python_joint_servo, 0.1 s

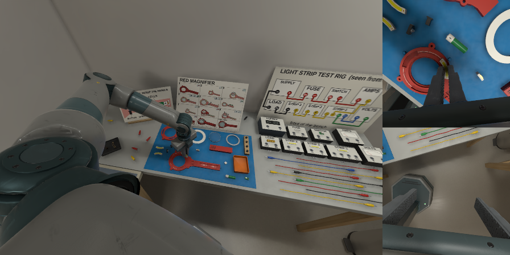R joints -15 124 15 121 -62 72 -145, 449 -426 430, 0 0 -100, 0 -100 0, 128. L joints 66 55 -105 116 -120 66 -34, 452 301 23, 0 0 -100, 97 -22 0, 10. Torso joints 898. Base. Head 33 50. Camera 119 42 756, 54 35 -77, 55 -84 0
right.servo_j([-0.259, 2.161, 0.264, 2.108, -1.085, 1.257, -2.526])
right.gripper.move(0.128)
left.servo_j([1.146, 0.966, -1.825, 2.025, -2.093, 1.157, -0.594])
left.gripper.move(0.010)
torso.move(0.898)
base.move(0.000, 0.000, 0.000)
head.move(0.580, 0.872)

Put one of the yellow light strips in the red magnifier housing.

right.servo_j([-0.261, 2.162, 0.265, 2.107, -1.085, 1.256, -2.527])
left.servo_j([1.138, 0.963, -1.826, 2.015, -2.098, 1.149, -0.599])
left.gripper.move(0.007)
head.move(0.578, 0.872)
